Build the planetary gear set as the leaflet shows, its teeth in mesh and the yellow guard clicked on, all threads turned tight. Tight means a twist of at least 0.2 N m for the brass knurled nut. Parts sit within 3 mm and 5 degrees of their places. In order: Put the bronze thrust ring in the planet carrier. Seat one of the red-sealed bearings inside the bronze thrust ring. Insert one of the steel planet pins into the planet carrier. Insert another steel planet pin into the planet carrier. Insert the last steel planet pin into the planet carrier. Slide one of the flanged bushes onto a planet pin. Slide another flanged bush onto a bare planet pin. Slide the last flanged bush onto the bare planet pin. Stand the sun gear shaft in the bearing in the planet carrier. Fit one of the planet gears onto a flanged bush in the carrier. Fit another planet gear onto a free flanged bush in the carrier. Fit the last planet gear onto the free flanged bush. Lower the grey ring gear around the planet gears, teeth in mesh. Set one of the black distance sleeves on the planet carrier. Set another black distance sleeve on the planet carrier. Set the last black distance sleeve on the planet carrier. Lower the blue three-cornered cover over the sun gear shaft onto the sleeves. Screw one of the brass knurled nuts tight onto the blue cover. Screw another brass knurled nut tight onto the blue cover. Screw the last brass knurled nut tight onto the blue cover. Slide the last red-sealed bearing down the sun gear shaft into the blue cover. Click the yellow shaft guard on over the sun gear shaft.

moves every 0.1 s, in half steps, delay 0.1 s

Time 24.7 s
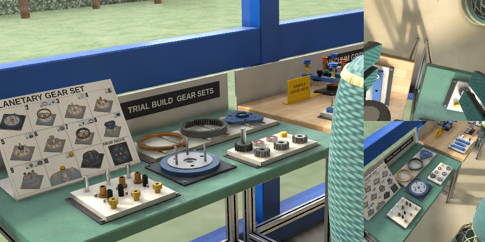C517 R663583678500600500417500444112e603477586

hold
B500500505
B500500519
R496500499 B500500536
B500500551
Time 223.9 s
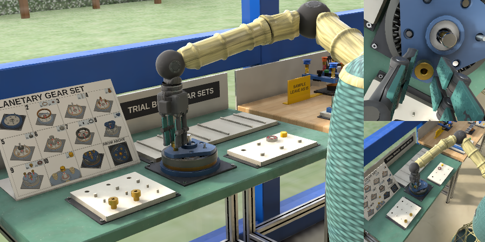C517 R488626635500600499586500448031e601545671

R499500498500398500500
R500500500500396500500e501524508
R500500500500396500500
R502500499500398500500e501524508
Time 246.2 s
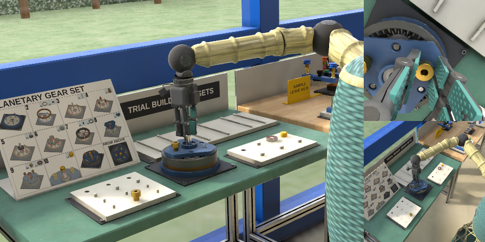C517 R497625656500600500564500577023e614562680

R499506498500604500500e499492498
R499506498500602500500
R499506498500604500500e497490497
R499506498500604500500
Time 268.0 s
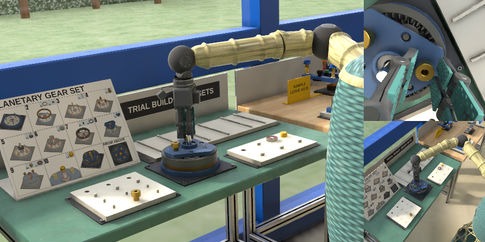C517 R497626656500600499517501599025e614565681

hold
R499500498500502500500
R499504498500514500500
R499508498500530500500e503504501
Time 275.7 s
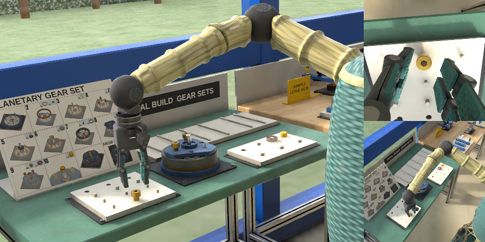C517 R461632578500600499404500472042e557543645

R500530500e494516502
R502536499e495520504
R502532499e494516502
R500520500e496510501
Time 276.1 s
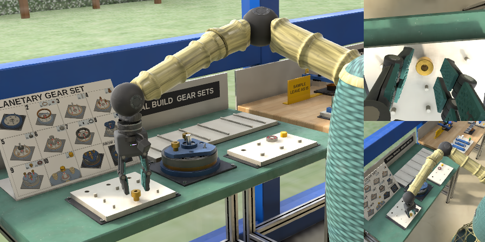C517 R462638578500600499404500472042e556546645

R500510500e498506501
Re497502499
hold
R502500499503500501471
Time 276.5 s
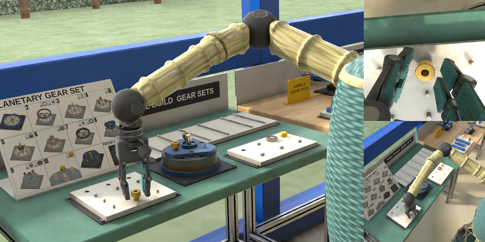C517 R462641578500600499404500472042e555548645

hold
R499500498500500500500
hold
hold
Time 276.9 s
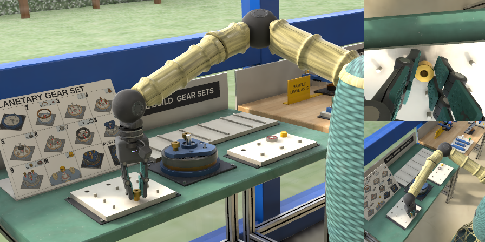C517 R462641578500600500404500472023e555547645

hold
R500488500
R503474501e508492504
R506466506500492500500e513490508
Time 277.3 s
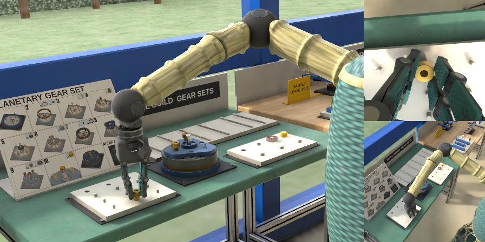C517 R462640578500600500404500472023e555547645

R511464513500482500500e519490513
R515470520500474500500e525494517
R520478523500468500500e527502523
R523484526500464500500
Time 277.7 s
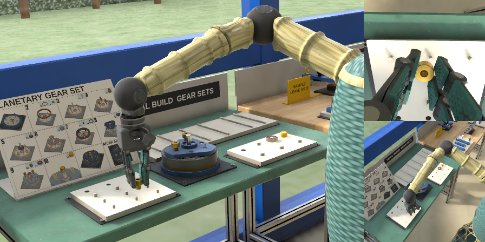C517 R464633581500600500408500461023e559545648

R524484528499462498500
R522486527499462498500
R522488527502464499500e527508523
R522490527502464499500
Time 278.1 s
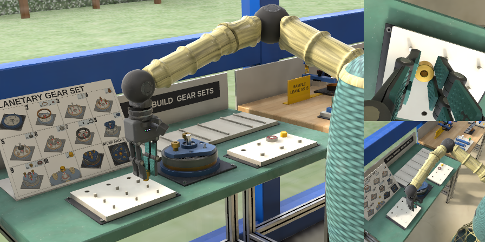C517 R469630587500600499423500437023e566545653

R523490526500464500500
R523488526500464500500
R523488526500464500500e528510522
R522490527499464498500e529514524
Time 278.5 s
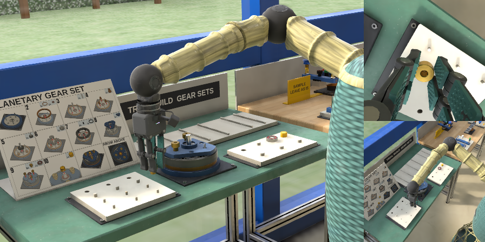C517 R474627593500600500443500418023e572546658

R522492527499464498500e528510520
R522490527502464499500e530506520
R523490526502464499500
R522490527500464500500
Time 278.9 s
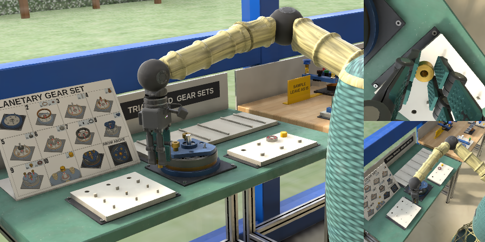C517 R478625599500600500467500406023e578548663

R522492527500464500500
R522492527500464500500e529510518
R523492524500464500500e530514520
R523492526500464500500e529514518
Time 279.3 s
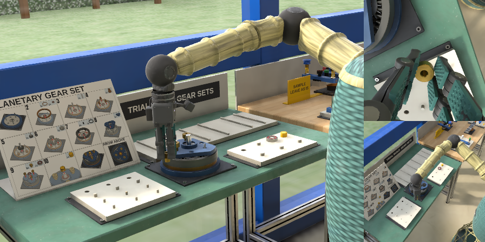C517 R483624605500600500494500400023e585550667

R524492528502464499500
R522492527501464497500
R522492527499462498500
R522492527500462500500e533512516
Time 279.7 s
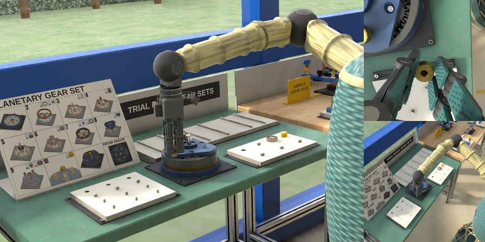C517 R488622611500600500521500402023e592551670

R523492526500464500500e531518517
R523494526500464500500
R522496527500464500500
R522494527500464500500
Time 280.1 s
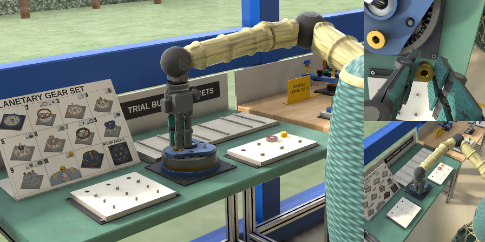C517 R493621617500600500548500412023e599554674

R522494527500464500500
R523494526500464500500e529512511
R523494526502464499500e529514511
R523496526502464499500e528512509
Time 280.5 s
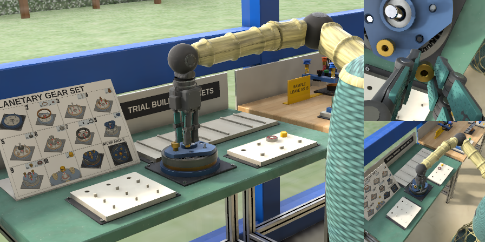C517 R498619623499600500570500428023e606556676

R522496527499464498500e528510509
R522496527499464498500e528510509
R522496527500464500500e530510509
R522498527500462500500e532508508
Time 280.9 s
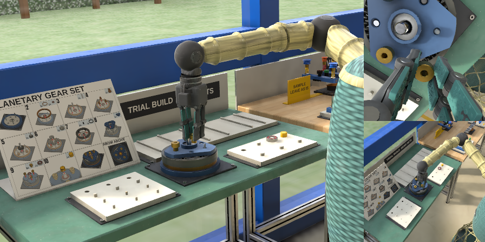C517 R503619628500600500587500450023e612558679

R522498527500464500500e530508507
R522502527500464500500e532510508
R521506525502464499500e526518508
R517512520500472500500e523516507
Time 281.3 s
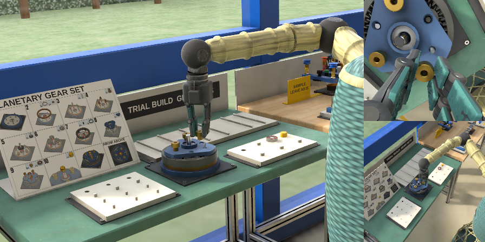C517 R508619634499600500597500476023e619560680

R512518511500482500500e516512505
R506512504500490500500
hold
R500498500
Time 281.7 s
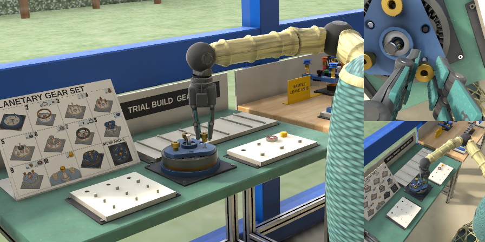C517 R511622638499600500600501492023e623563682

hold
hold
R500504500
R498510501
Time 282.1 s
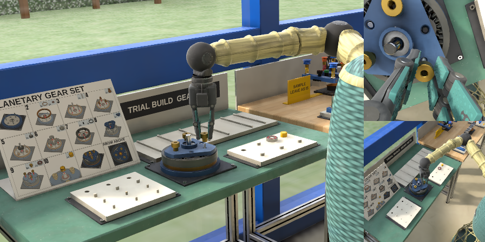C517 R511622638499600500600501492023e623563682

R498512501
R499512498
R501512497
R499512498500502500500
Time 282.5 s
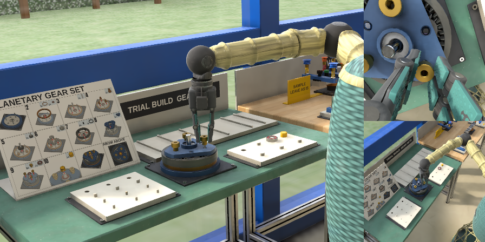C517 R511625638499600500600501492023e623564682

R500508500500516500500
R500506500500534500500e500502500
R500504500500562500500
R500504500500588500500e499494498
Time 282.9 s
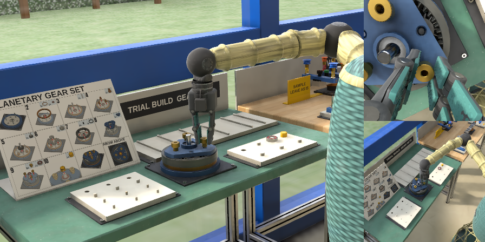C517 R510626638499600500597501474023e623564682

R500504500499600498500
R500504500500604500500e499492498
R500504500500604500500
R500504500499602498500e499490498
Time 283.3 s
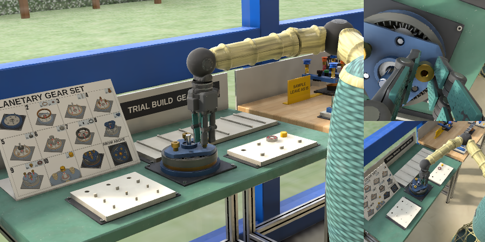C517 R510626638499600500554500416023e623562681

R500504500500602500500
R500504500498602501500e501490497
R500504500498604501500
R500504500500602500500e499490498
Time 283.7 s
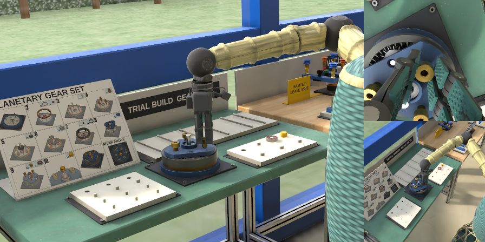C517 R510626638499600500481500402023e623559681

R500504500499602498500
R500504500498602501500e501490497
R500502500498602501500
R500502500498602501500e501488496
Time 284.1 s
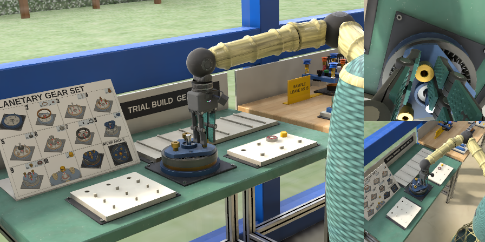C517 R510626638499600500419499442023e623556680

R500502500500602500500
R500502500500604500500e499488496
R500502500498602501500
R500502500498602501500e501486496
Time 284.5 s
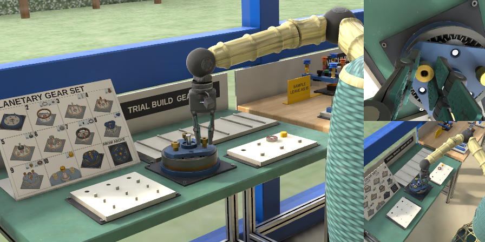C517 R510626638500600500401500514023e623552679

R500502500500600500500
R500502500500586500500e499488496
R500502500500564500500
R500502500500536500500
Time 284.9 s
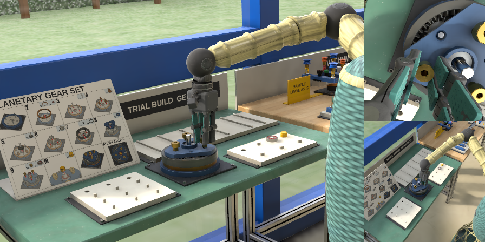C517 R510626638499600500432500573023e623549678

hold
hold
R500502500500496500510
R500496500500484500508
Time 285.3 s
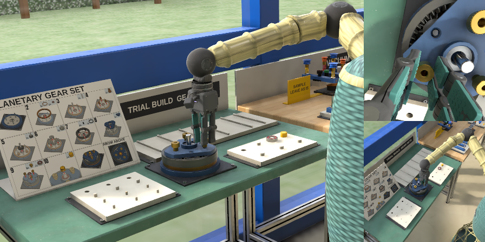C517 R510626638499600500439500580023e623548677

R500492500500466500500e503508503
R500492500500436500500e504514505
R499496498500410500500e502518506
R499500498500398500500
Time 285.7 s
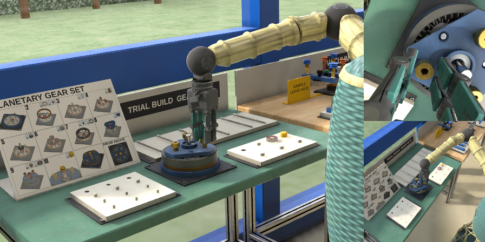C517 R511625638499600499415500553031e623549678

R499500498502398499500e500518506
R500498500502396499500
R500500500500396500500e499516504
R499500498500396500500e502520506
